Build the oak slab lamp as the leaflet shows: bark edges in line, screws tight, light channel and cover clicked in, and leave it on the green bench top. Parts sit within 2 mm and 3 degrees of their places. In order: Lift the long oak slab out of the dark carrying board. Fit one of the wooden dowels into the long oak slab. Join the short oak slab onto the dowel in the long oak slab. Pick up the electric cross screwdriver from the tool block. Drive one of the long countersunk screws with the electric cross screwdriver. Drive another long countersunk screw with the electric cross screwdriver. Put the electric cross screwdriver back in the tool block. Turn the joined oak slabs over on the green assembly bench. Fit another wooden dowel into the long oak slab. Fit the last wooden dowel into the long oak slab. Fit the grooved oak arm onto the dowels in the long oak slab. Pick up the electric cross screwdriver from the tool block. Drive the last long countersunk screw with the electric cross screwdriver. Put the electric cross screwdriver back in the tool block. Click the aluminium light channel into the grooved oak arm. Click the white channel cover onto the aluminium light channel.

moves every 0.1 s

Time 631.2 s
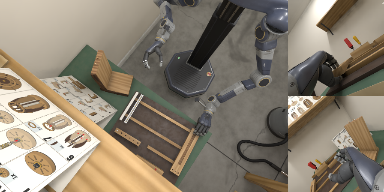C577 R516741352519524405402500481053t515513624i521580625m504581626r487580622l473583609e530762476 L584803266456550426525586543030t515482624i521436625m504438625r488439622l472433609e677766344

Li500505500m500501500r500506500l501506500
Li500505500r500500499l500506500
Li500505500l500506500
Lt501488499i500504499m500504499r500503499l500503500
Lt502471493i500512495m500508497r500503499
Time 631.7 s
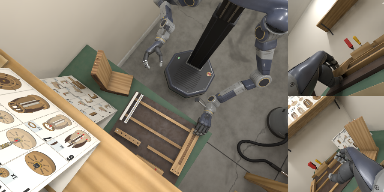C577 R516741352519524405402500481053t515513624i521580625m504581626r487580622l473583609e530762476 L584803266456550425525587543027t515482624i521440626m504440626r487441621l472443610e677766344

Lt504456484i499520490m500513494r501505498
Lt505453481i499523489m501515493r501507497
L500499500t505453480i499524489m501517492r501506498l500502500
L500499500
L500495499
